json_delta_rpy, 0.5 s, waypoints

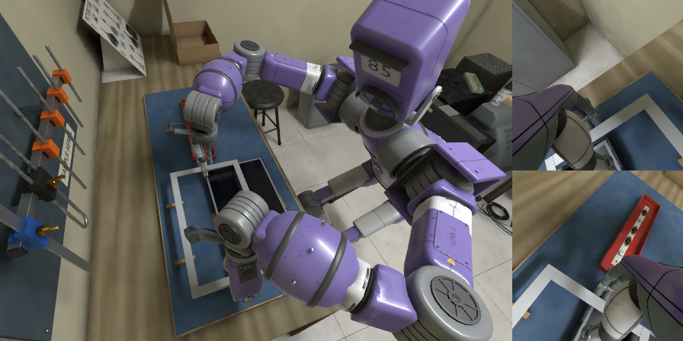R 587 -132 87, 4 41 -91, 1 -91 -41, 45, tips 15 17 124, 21 77 125, 4 77 125, -13 77 122. L 589 179 85, 4 -42 -91, -2 -91 42, 45, tips 15 -17 124, 22 -77 125, 5 -77 126, -12 -77 121. Base. Camera 620 340 660, -24 -57 -78, -94 34 4

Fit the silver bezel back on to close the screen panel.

{"right": {"position": {"x": -85.9, "y": -9.5, "z": 1.0}, "rotation": {"roll": 0.4, "pitch": 1.0, "yaw": 0.0}, "grip": 0.31, "thumb": {"thumb_x": 0.1, "thumb_y": -0.1, "thumb_z": 0.0}, "index": {"index_x": 0.0, "index_y": -5.0, "index_z": 0.0}, "middle": {"middle_x": 0.4, "middle_y": -4.9, "middle_z": -1.0}, "ring": {"ring_x": 0.0, "ring_y": -0.9, "ring_z": -0.1}}, "left": {"position": {"x": -84.9, "y": -14.2, "z": 0.1}, "rotation": {"roll": -0.6, "pitch": 0.6, "yaw": -0.4}, "grip": 0.31, "thumb": {"thumb_x": 0.0, "thumb_y": 0.5, "thumb_z": 0.4}, "index": {"index_x": 0.2, "index_y": 3.8, "index_z": 0.2}, "middle": {"middle_x": -1.0, "middle_y": 5.0, "middle_z": -1.0}, "ring": {"ring_x": 0.0, "ring_y": 0.1, "ring_z": 0.0}}}
